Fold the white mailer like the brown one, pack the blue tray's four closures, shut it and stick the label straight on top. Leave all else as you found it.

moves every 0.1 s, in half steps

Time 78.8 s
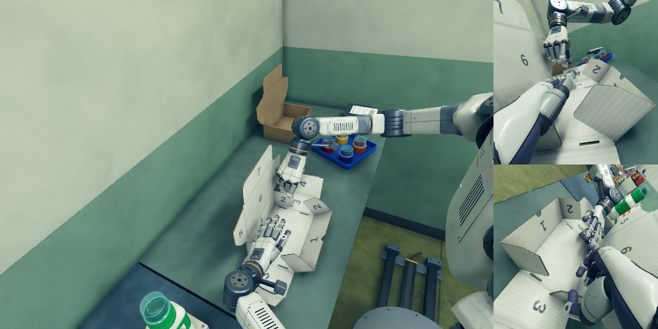C541 R522674408491599505457500410012t518528607i517568609m506543575r490540566l479539559e611638444 L506693361547580537486548414029t555396574i526359600m504346602r482355597l461378586e522654258

R563470469497500493500t500501499 Ll499498495
R569484463497502493500 Ll499499495
R562494466497502493500i500499499 Ll499498495
R551508473496500495500 Ll499499496
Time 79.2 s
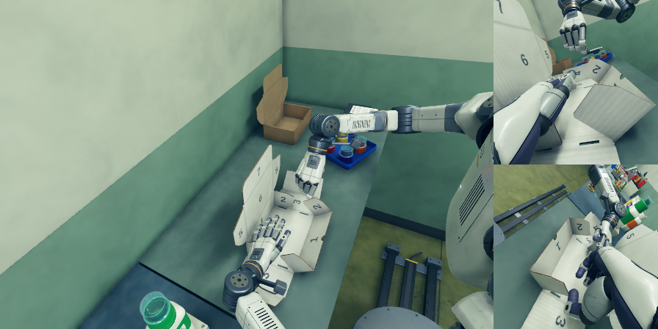C541 R536671400494600503456501410010t518529606i517565608m506543574r491540566l479539560e620637447 L506693361547580537486548413029t555396574i526359600m504346602r482355597l460376582e522654258

R529516485496500495500 Ll500500498
R510522495 Ll500500499
R497520501
hold
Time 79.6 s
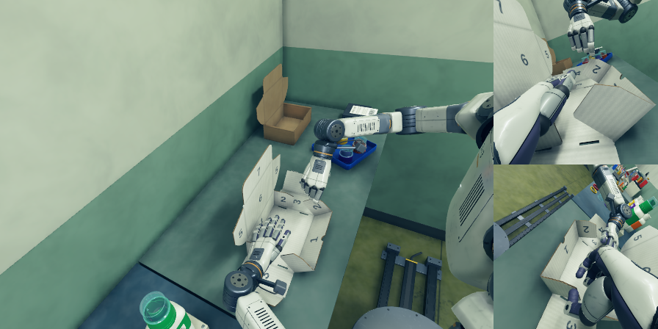C541 R539674399496600502456500410010t518529606i517565608m506543574r491540566l479539560e624638447 L506693361547580537486548413029t555396574i526359600m504346602r482355597l460376580e522654258

R494506501500500500500 Ll500500501
hold
R496502502 Ll500500502
hold
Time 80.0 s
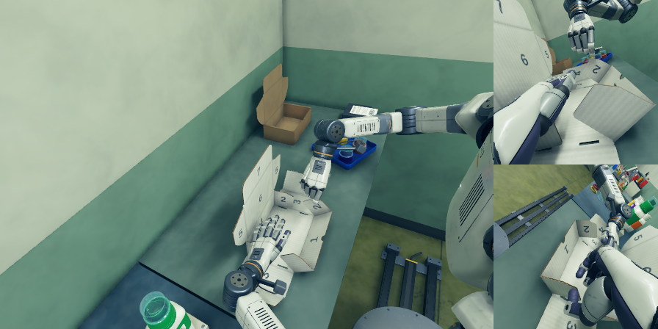C541 R539674399496600502456500410010t518529606i517565608m506543574r491540566l479539560e624638447 L506693361547580537486548413029t555396574i526359600m504346602r482355597l460375581e522654258

Ll500501502
R493500503
hold
R493502503 Ll500501502
hold
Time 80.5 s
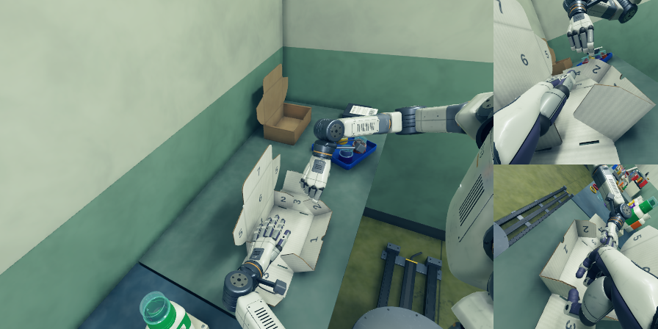C541 R539674399496600502456500410010t518529606i517565608m506543574r491540566l479539560e624638447 L506693361547580537486548413029t555396574i526359600m504346602r482355597l460376583e522654258

Ll500501502
R496504502t500504500i501495500 Ll500502503
R498512503
R497520505t500504500i501495500
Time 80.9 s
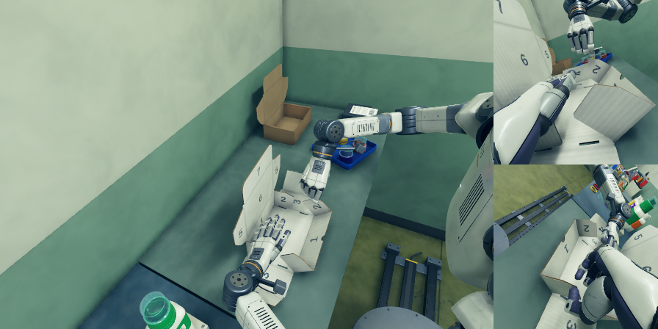C541 R539675399496600502456500410005t518532606i518561608m506543574r491540566l479539560e624638447 L506693361547580537486548413029t555396574i526359600m504346602r482355597l460378586e522654258

R496526507i500495500
R497530505t500502500i500495500
R498526503t500502500i501495500
R496518502t500503500i501495500
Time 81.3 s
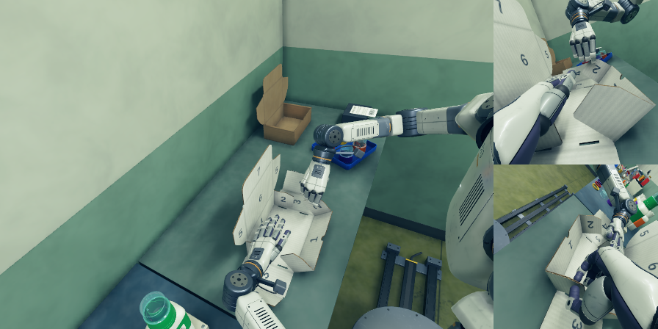C541 R539680400496600502456500410000t518535606i519555608m506543574r491540566l479539560e625640446 L506693361547580537486548413029t555396574i526359600m504346602r482355597l460378586e522654258

Rt500503500i501495500 Ll499500500
Rt500503500
Rt500499500i499500500 Ll499500500
Rt500502498i500497498m500500499r500500499l500500499 Ll500500499
Rt501506496i501494496m500500497r500500497l500500497
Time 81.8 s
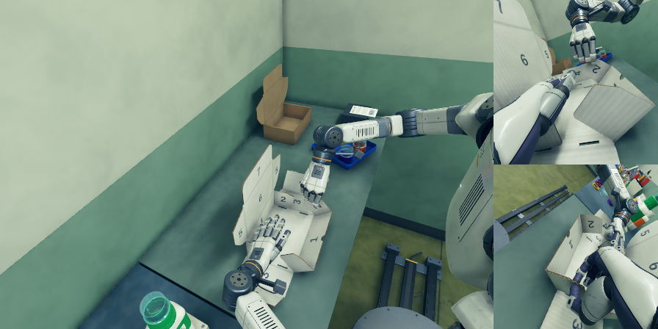C541 R539680400496600502456500410000t518536606i519552608m506543574r491540566l479539560e625640446 L506693361547580537486548413029t555396574i526359600m504346602r482355597l460377585e521654258

Rt501509495i502492494l501500497
R490506501499500497500i502492495m500500497r500500497 Ll500500501
R482508503497500493500t501509496i502491495m500500497r500500497l501501497 Ll500501502
R468510513493500486500m500500497 Ll500501501
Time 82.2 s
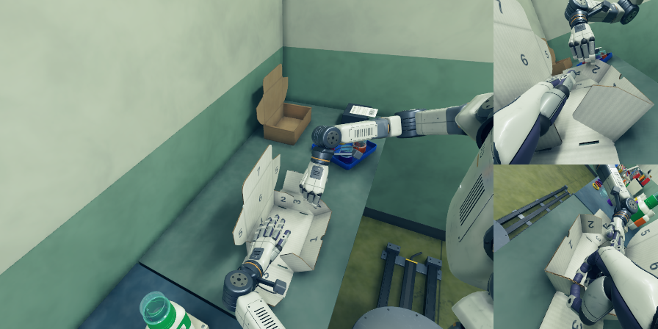C541 R538681400497600501456500410000t518537605i519551607m507543570r491540562l479539556e623641445 L506693361547580537486548413029t555396574i526359600m504346602r482355597l460377585e521654258

R457514520491500477500m500500497r499500497l500500498 Ll500501501
R457518520491500477500m500500497r499500497l500500498 L504526498
R463522517491500480500
R467526519491500480500m500500497r500501497l500501498
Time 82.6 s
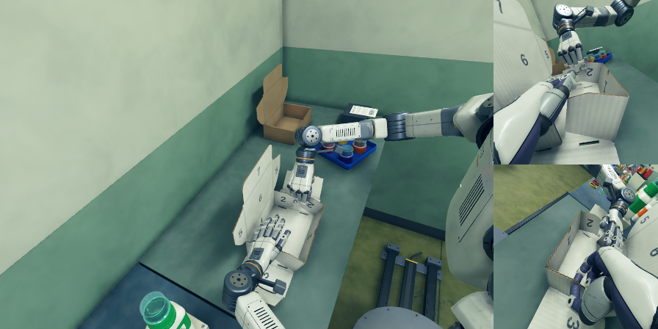C541 R531682403511599494456500410000t518537606i519551607m507543567r490540559l479540553e612641443 L506693361547580537486548413029t555396574i526359600m504346602r482355597l460377585e521654258

R467530519491500480500
R471530515494500484500 Ll500500499
R476526511496500488500m500501498r500501499l500501499
R486518507 L503528499496500491500
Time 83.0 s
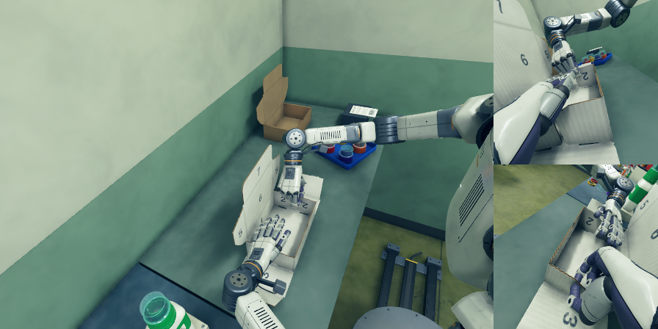C541 R526687405522597489456500410000t518537606i519551607m507544564r490541557l479541552e603641439 L506693361547580537486548413029t555396574i526359600m504346602r482355597l460377585e521654258

L501532503501500498500l500501501
Rm500501499r500502499 L498534503504500505500l500501501e507508507
L497536505506502509500e507508507
L496536507506502509500l500500501
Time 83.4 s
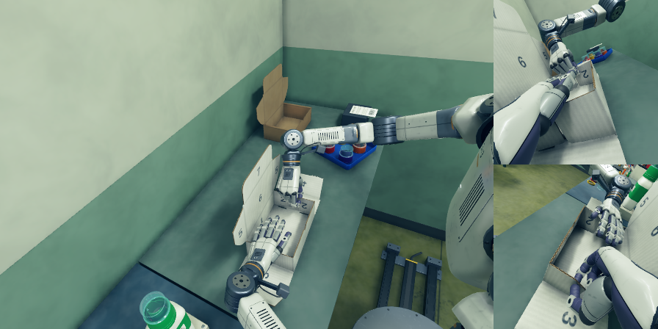C541 R526687405523597489456500410000t518537606i519551607m507545563r490543556l478541551e602641438 L504695362538583541480551416029t555396574i526359600m504346602r482355597l460378585e522654257

L498532506506502506500l500500501
L501530506502502501500t502500500
L501530503500502500500l500499500
Lt499500501
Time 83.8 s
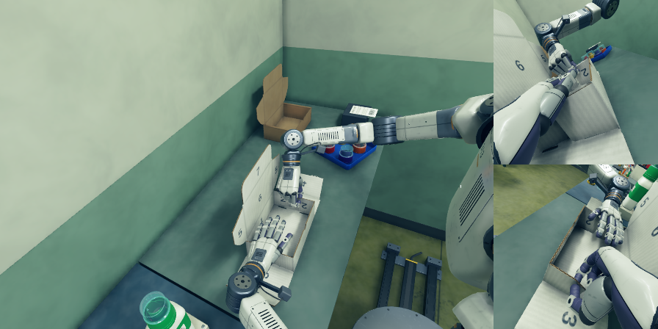C541 R526687405523597489456500410000t518537606i519551607m507545562r490543556l478541551e602641438 L503696363532584544476552418029t559397573i526359600m504346602r482355597l460378586e523655258

hold
L502530504t496499501
Lt496499501
hold
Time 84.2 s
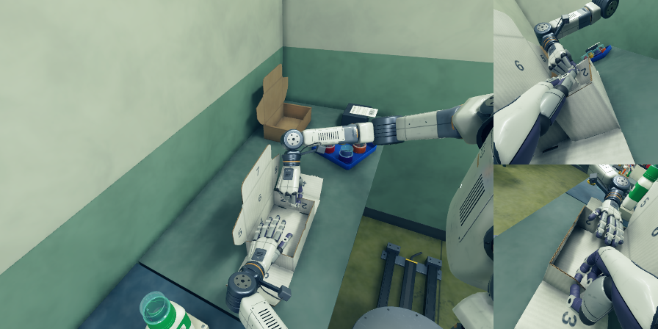C541 R526687405523597489456500410000t518537606i519551607m507545562r490543556l478541551e602641438 L503696363532584544476552418029t557396574i526359600m504346602r482355597l460377585e523655258

Rt500507496i501494496 Ll500501500
Rt500502499i500498499 L502530501t497499502
R498504503t500499500i500501500 Ll499499499
Rt500497500i499503500 Ll499500500
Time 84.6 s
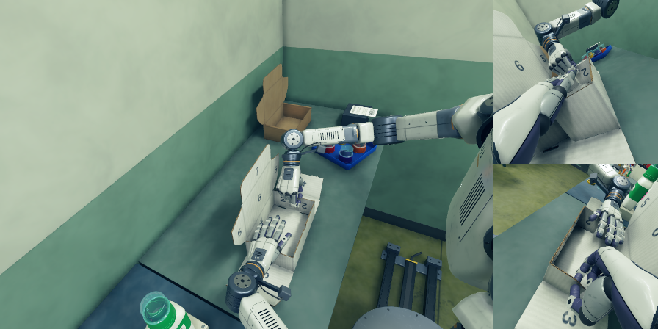C541 R526687405523597489456500410000t518536606i519552607m507545562r490543556l478541551e602641438 L503696363532584544476552418028t554396575i526359600m504346602r482355597l460376584e523655258

Rt500494501i499505500 Ll499500500
Rt499488501i498517500m500499505r500498504l500500503 Lt499500501l500500499
R497500501t499492501i498515500m500498507r500499504l500499503 Ll500500499
R496488500t500496500i499509500m500499508r500498507l501498506 Ll501500500
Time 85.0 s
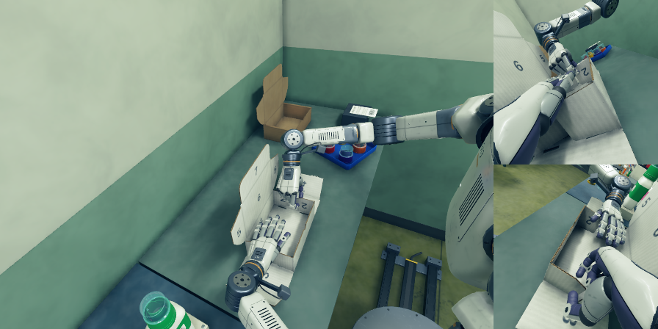C541 R526687405523597489456500410014t517526607i517568607m507544568r490542559l478541554e602641439 L503696364532584543476552418028t553395575i526359600m504346602r482355597l459377584e523655258

R496474502m499500506
R501456510498502503500m499500504r499500503l500500503 Lt501500500
R510444518492506509500m500500503r500500502l500500502
R524456532486510517500r500500502e563492531 Lt500500499l500501501
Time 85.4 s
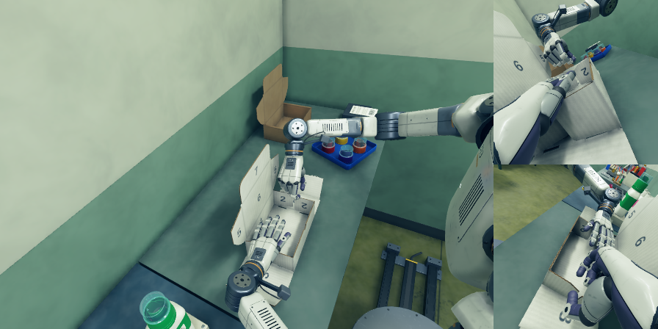C541 R527677408518597485454495411014t518526607i517568608m506543574r490541564l478540558e605639441 L503696364532584544476552418028t554396575i526358600m504346602r482355597l460377584e523655258

R534478543484512525500m500500501
R539488551482514529500r500500501l500500501 Lt498499500l500501501
R539492551482516529500 Lt502501500l500501502
R539492551480516528500 Lt505502500
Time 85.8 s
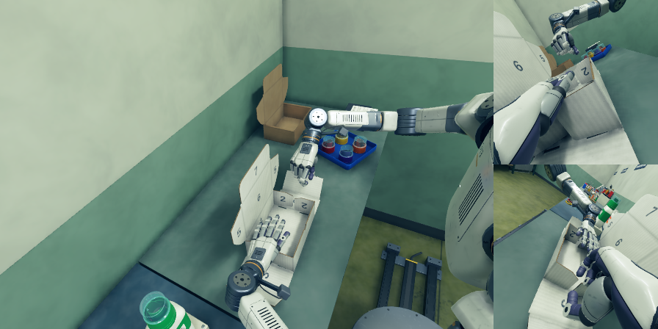C541 R535673417495596472448474419014t518526607i517568608m506543574r490541565l478539559e625639446 L503696364532584544476552418027t551394574i526358600m504346602r482355597l460378586e523655258

R540494549480516528500 Lt506503500l500500501
R540500552482516529500 Lt506503500l500500499
R542510557483514527500 Lt504502500l500501501
R535530553488508519500 Lt505502500l500500499
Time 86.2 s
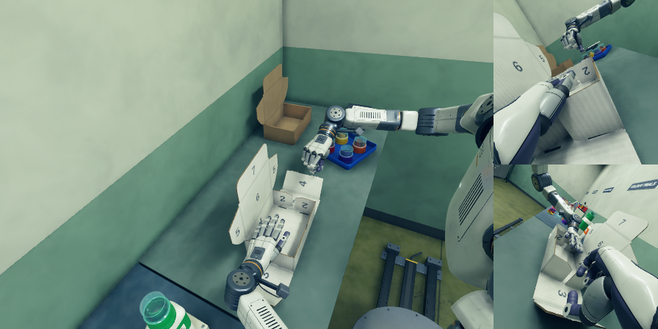C541 R544673428473588462447453429014t518526607i517568608m506543574r490541566l478539559e643641445 L503695364532584543476551418028t553396574i526358599m504346602r482355597l461379588e522655259

R524544544495504508500 Lt506503500
R512542529 Lt507503500
R506530520498500499500 Lt508503501l499497496
R502516508 Lt508503501
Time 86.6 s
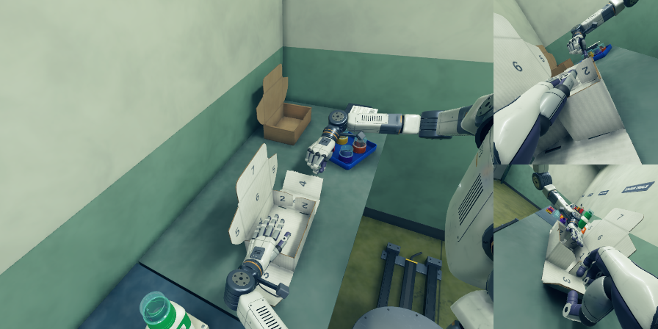C541 R547681434470587460448450430014t518526607i517568608m506543574r490541566l478539559e645643443 L503695364532584543476551418030t558397574i526358599m504346602r482355597l461378587e522655259

R498506503 Lt505502501l499498496
Lt500500501l499498496
Lt500500501l499498496
Ll499498495
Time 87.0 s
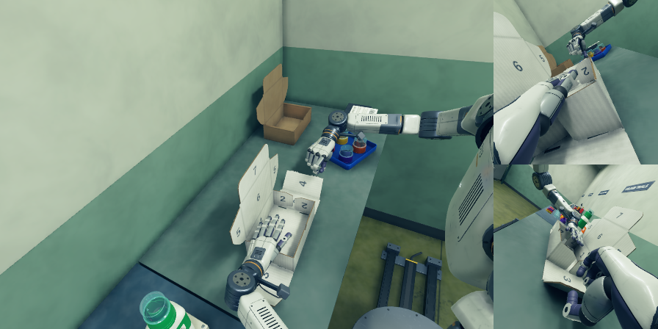C541 R547681434471587460448451430014t518526607i517568608m506543574r490541566l478539559e645643443 L503696364532584543475551418029t557397575i526358599m504346602r482355597l460378586e523655259

Lt502501500l500498495
R498502499 Lt501500499
Re504494505
Ll499499496
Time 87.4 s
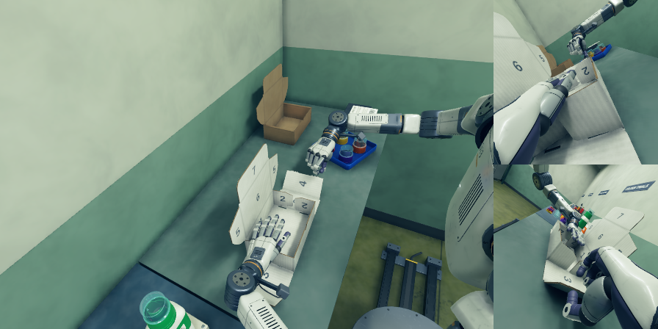C541 R547681434471587460448451430014t518526607i517568608m506543574r490541566l478539559e645643444 L503696364532584543476551418028t555396574i526358599m504346602r482355597l460376582e522655259

Ll499499498
hold
Lt503502501l500500501
R496506495500496500500
R491516487500490500500 Ll501501502
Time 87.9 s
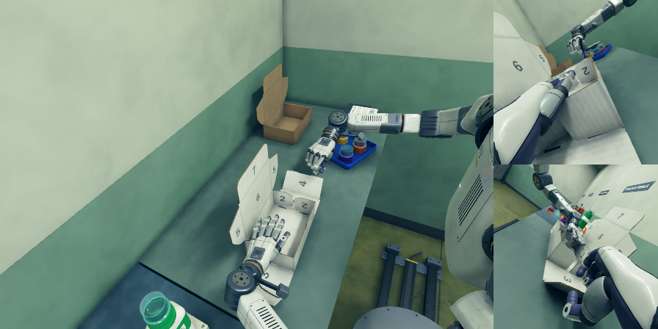C541 R547681433471587460449451430014t518526607i517568608m506543574r490541566l478539559e645642444 L503696364532584543476551418028t554396574i526358599m504346602r482355597l459375580e522655259

R486530477503484499500 Ll501501502
R485542467504476498500 Lt503501500l501501502
R483546463504476498500 Ll500501502
R482546465501484498500 Li500498497l500501502
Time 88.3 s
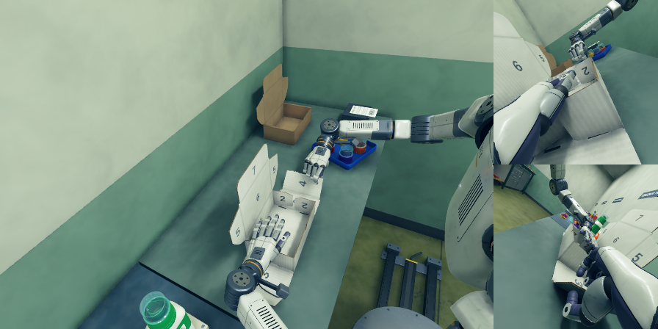C541 R545689427478588458459452422014t518526607i517568608m506543574r490541566l478539559e637646442 L503696364532584543476551418029t554396574i526358599m504346602r482355597l460376582e522655259

R483540470 Lt504502500l500501502
R488530478 Ll500501502
R491516487504500498500 Lt505502501l500501502
R493504488509500496500 Lt503501501l500501502
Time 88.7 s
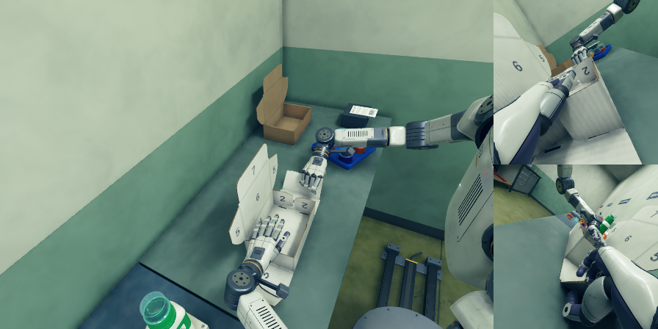C541 R542695422480588458461453420014t518526607i517568608m506543574r490541566l478539559e633649439 L502696364532584543476551418029t555396574i526359600m504346602r482355597l460377584e522655259

R492496490509500496500 Lt503501501l500502502
R493488493505500496500 Lt503502500l500501502
R493480496t499500500 Lt505503500
R493472493 Lt505502500
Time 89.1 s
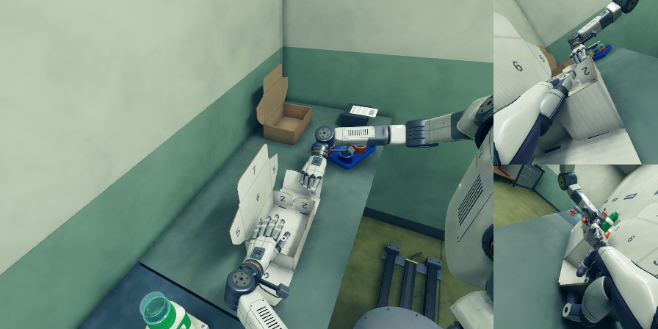C541 R542692421482591462460458418015t518526607i517568608m506543574r490541566l478539559e634648441 L502695364532584543476551418029t555396575i526359600m504346602r482355597l460377586e522655259

R491462487503500499500 Lt503501500
R489456484506500499500 Lt503501500
R485458476510500495500t500502499l501499500e496478517
R481462467518500490500 Ll499500500
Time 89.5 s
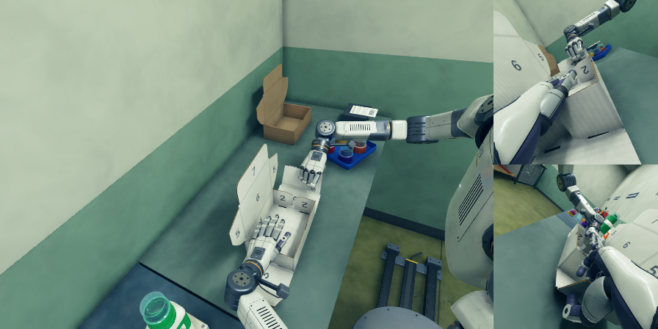C541 R540684418483593466460462416016t517524607i517568608m506543574r490541566l478540560e634645443 L503696364532584543476551418029t556396574i526359600m504346602r482355597l460378586e522655259

R479466463525500487500 Ll499500499
R478474460529500485500t499503498
R478480457532500483500t499504498
R478486457532502483500 Lt502501500l500499498
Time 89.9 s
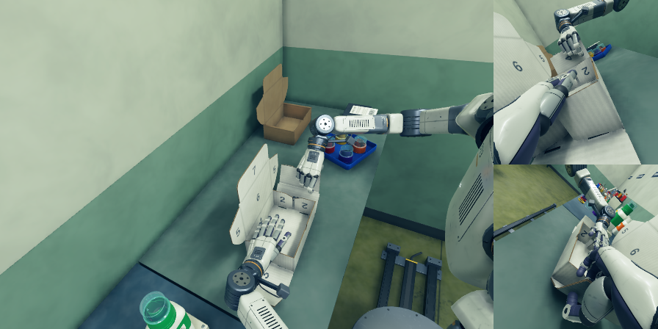C541 R537678411493599487457485411016t517525606i517568608m506543574r490541566l479539559e627640446 L503695364532584543476551418029t556396574i526359600m504346602r482355597l460379588e522655259

R476492459532502483500t499504499
R476498459532500483500t499504499l501499501 Ll500498497
R477502462535500482500 Ll500498496
R478506464535500482500 Ll500498496
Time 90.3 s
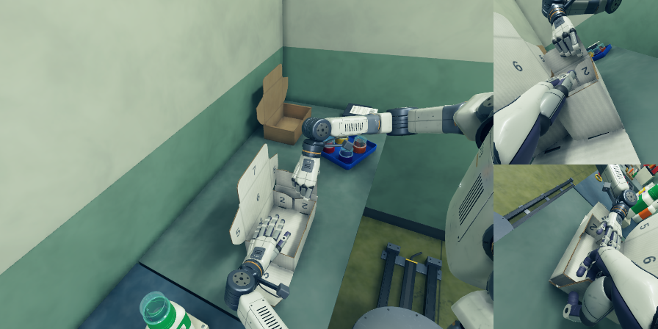C541 R534676404505599511457512411015t517526606i517568608m506543574r490541566l479539559e614638445 L503695364532584543476551418028t555396574i526359600m504346602r482355597l461379588e522655259

R486502481526500486500t500504499 Ll499498495
R501496510t500504500l500500501 Ll499497495
R513488535497502501500 Ll499497494
R519478548490502505500 Ll500499496
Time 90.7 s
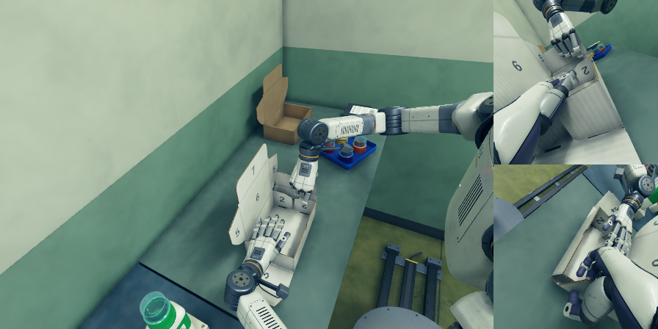C541 R534674405511597522458524413013t517528606i517568608m506543574r490541566l479539560e611636446 L502696364532584543476551418028t555396574i526359600m504346602r482355597l460376582e522655259

R517468544490506505500 Ll500499497
R508458531492516505500l500500499 Ll500500499
R505452522491524504500t499500500
R506450528486526507500t500498500 Lt503501499l500500501
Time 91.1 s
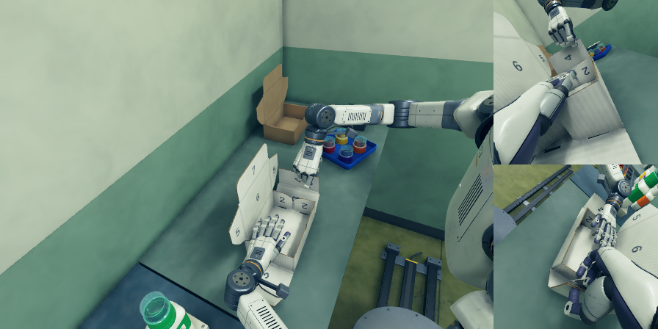C541 R537666412508599514448516416011t517529606i517568608m506543574r490541566l479539560e618632450 L502696364532584543476551418028t555396574i526359600m504346602r482355597l460375580e522655259

R512462536480522513500 Ll500501502
R518480542474512519500t501498500
R520492543472504522500 Lt504502500l500501502
R521496545471502524500 Ll500501502
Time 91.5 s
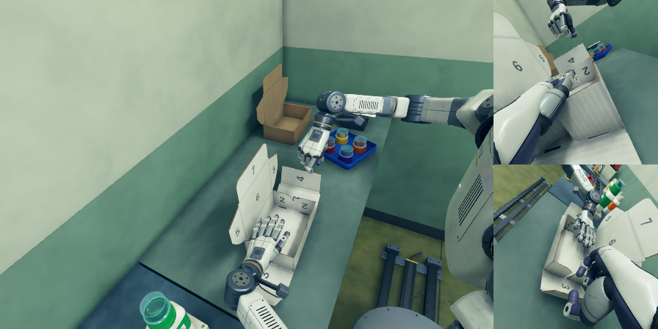C541 R541660420496600496439494421013t517527606i517568608m506543574r490541566l479539560e633631452 L502696364533584543476551418028t554395573i526359600m504346602r482355597l460376582e522655259

R521498542472502522500 Lt505503501l500501502
R519504541470502521500 Ll500501502
R516512539469502523500 Ll500501502
R513524535471502524500 Ll500501502
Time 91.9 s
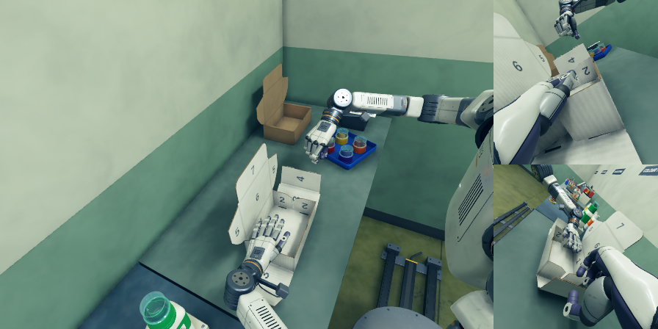C541 R545660427479594474441467426013t517527606i517568608m506543574r490541566l479539560e646632450 L502695364533584543476551417029t555396574i526359600m504346602r482355597l460377584e522655259

R511532531472502522500e529526481 Ll500501502
R508538529469502523500e518534476 Lt502501500l500501502
R505538525473502521500 Lt501500500l500501502
R506536520477502518500
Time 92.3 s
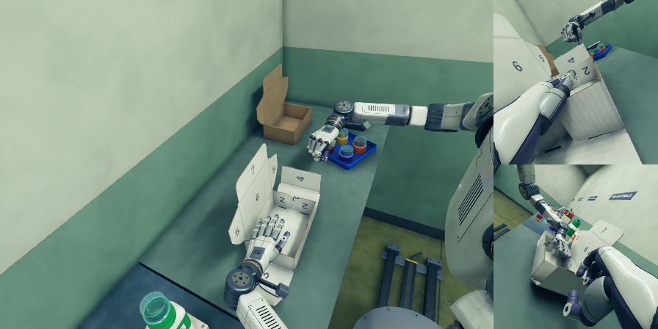C541 R547666433463582456448443437013t517527606i517568608m506543574r490541566l479539560e650639445 L502695364533584543476551417029t554396574i526359600m504346602r482355597l460377585e522655259

R505526515484500514500 Lt501500500l500500501
R501518510489500510500 Lt499500500
R498510506 Lt498499500
R496506502497500501500
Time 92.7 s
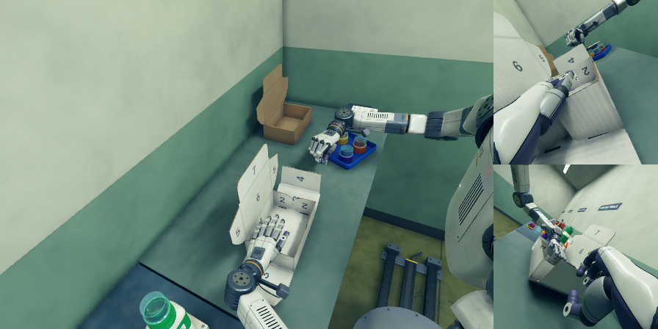C541 R548670435457575449452433443013t517527606i517568608m506543574r490541566l479539560e650643442 L503696364532584543476551418027t551394573i526358600m504346602r482355597l460378587e522655259

hold
Lt502501500
Lt502501500
R497500501t500499502i500501503m500500501 Lt502501501l499499498
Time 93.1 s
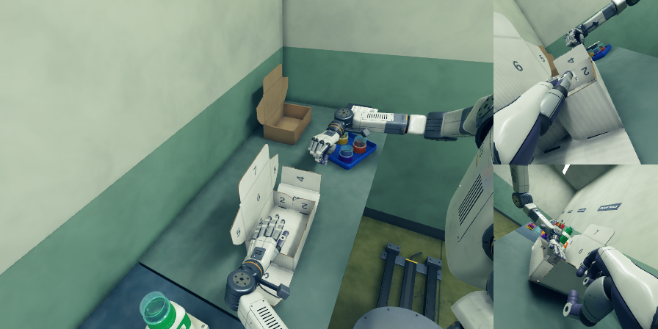C541 R547670435457574449452433443013t517527606i517568608m506543574r490541566l479539560e649644442 L503696364532584543475551418026t549393573i526358600m504346602r482355597l460378587e523655259

Rt501493509i499509511m500501512r500500504l500500501 Lt502501501
Rt500480517i500523517m499510532r499501525l501498514
Rt499469515i502530513m498538546r497526550l499510538 Lt504502501l499498497
Rt500469507i504523505m498559536r496555550l494542546
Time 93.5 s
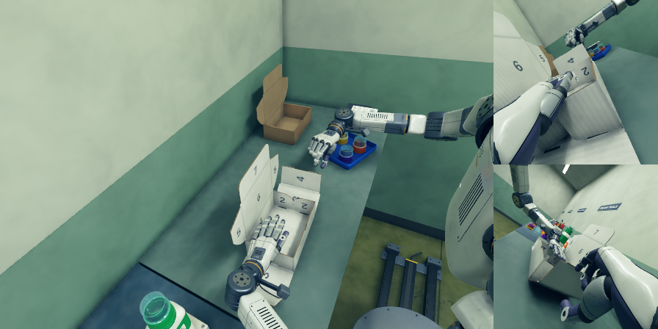C541 R548670435457574449452433443050t518507623i517592625m505554608r489542594l480537577e649644442 L503696364532584543475552418026t549394574i526358600m504346602r482355597l460379588e523655259

Rt499482501i502514499m499551517r498558528l491562528 Lt505502501l500498496
Rt498492499i502506499m500525502r500535507l494553504 Lt505502500l500498496
Rt498497499m500509499r501517498l499523495 Lt505502500l500497495
Rr500510498l500510495 Lt505503500l499497494
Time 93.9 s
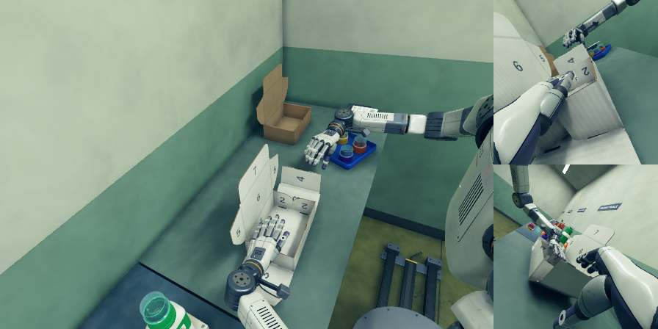C541 R548670435457574449452433443096t516488623i520605624m504604625r487600623l472600605e649644442 L503696364532584543475551418027t551395574i526358599m504346602r482355597l460378587e523655259

Rm500503500 Lt504502500l499496493
Lt503501500l499497493
Rr500501500 Ll499496493
Lt502500500l499497493
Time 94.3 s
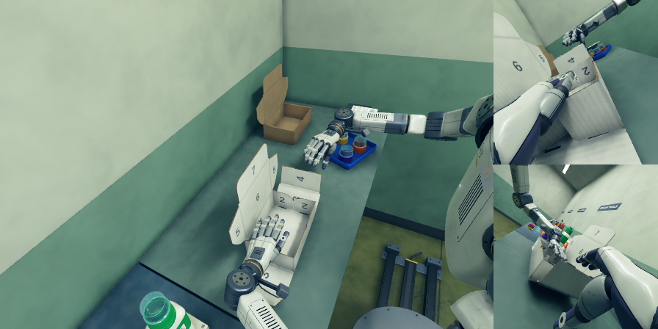C541 R548670435457574449452433443096t515487623i521605624m504607625r487607621l471605602e649644442 L503696364532584543476551418028t552395574i526358599m504346602r482355597l460374580e522655259

Lt501500500l500501499
Ll500501501
Lt503502500
Rt500504501i500497501m500497500r500497500l501498501 Lt504502500l500501502
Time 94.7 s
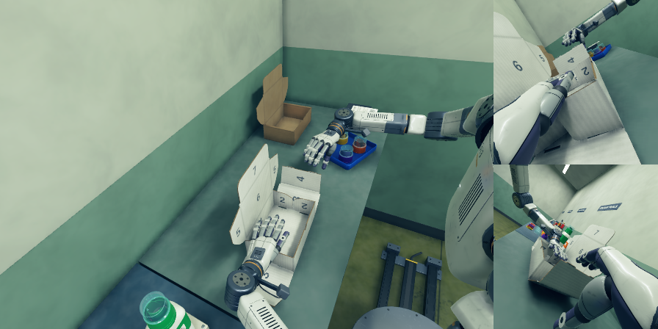C541 R548670435457574449452433443096t515487623i521605624m504607625r487607621l471605602e649644442 L503696364532584543476551418027t550394574i526358599m504346602r482355597l459374578e523655259

R500502507t500517501i500485501m500487500r500487500l501491505 Lt504502500
R505502515t500517501 Ll500502503
R502516511496500502500t500513500i501489499m500488500r500488500l500493503
R495534497492500505500t500506500i501491499m500488500r500488500l500492503 Lt503501500l500501503
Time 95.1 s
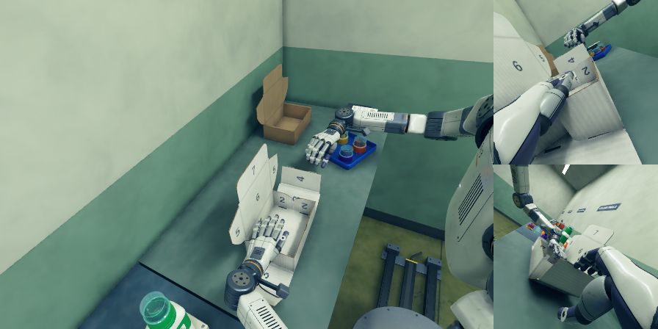C541 R548671437456573448453432444072t515505624i521590625m504593625r487594621l472595607e649644442 L502696364532584543476551418027t550395574i526358599m504346602r482355597l460375581e522655259

R490542486494500506500t500506500i500495500m500495500r500494500l500492502 Lt502501500l500501502
R489536484i500496500m500495500r500495500l500493502 Lt502500500l500501502
R489526481t500505500i500497500m500499500r500497500l500496501 Lt501500500l500501502
R486520474t500501500i500499500r500499500 Ll500501502
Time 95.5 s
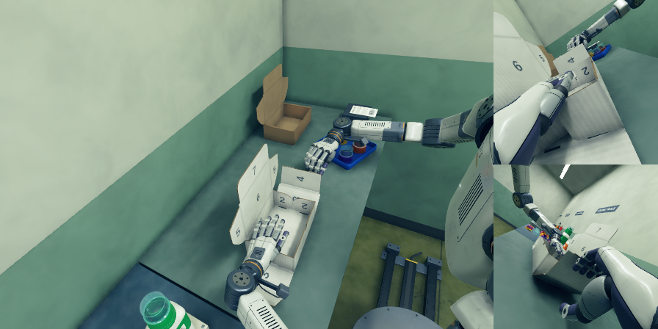C541 R547678433454571446455429445059t515510624i521584625m504586625r487585621l472587609e647649438 L503696364532584543476551418027t550394574i526358599m504346602r482355597l460376583e522655259

R483514470m500498500r500499500 Lt502501500l500501501
R480510468498500499500e496506495 Ll500502502
R479508465498498499500m500498500
R478508464500496500500 Ll500501502
